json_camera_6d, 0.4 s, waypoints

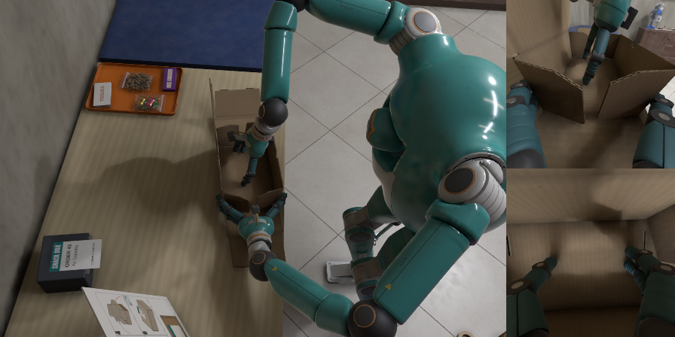R -32 -11 1425, -35 56 75, -13 -83 55, 100, tips 0 -59 145, 12 57 147, -12 58 147. L -8 80 1346, -14 -64 76, 99 -9 11, 126, tips 0 92 136, 12 -86 141, -12 -84 142. Base. Camera 1171, 4 -58 -81
{"right": {"position": [-0.032, -0.011, 1.425], "rotation": [-0.926, -0.094, -0.366, -0.133, -0.826, 0.548], "gripper": 0.100, "thumb": [0.000, -0.059, 0.145], "index": [0.012, 0.057, 0.147], "middle": [-0.012, 0.058, 0.147]}, "left": {"position": [-0.008, 0.080, 1.346], "rotation": [0.008, -0.766, -0.643, 0.990, -0.086, 0.114], "gripper": 0.126, "thumb": [0.000, 0.092, 0.136], "index": [0.012, -0.086, 0.141], "middle": [-0.012, -0.084, 0.142]}, "base": [0.000, 0.000, 0.000]}

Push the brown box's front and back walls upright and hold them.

{"right": {"position": [-0.031, -0.007, 1.433], "rotation": [-0.928, -0.089, -0.363, -0.133, -0.829, 0.543], "gripper": 0.100, "thumb": [0.000, -0.061, 0.145], "index": [0.012, 0.058, 0.147], "middle": [-0.012, 0.055, 0.147]}, "left": {"position": [-0.008, 0.080, 1.347], "rotation": [0.006, -0.766, -0.643, 0.990, -0.087, 0.113], "gripper": 0.126, "thumb": [0.000, 0.087, 0.139], "index": [0.012, -0.079, 0.145], "middle": [-0.012, -0.080, 0.144]}, "base": [0.000, 0.000, 0.000]}
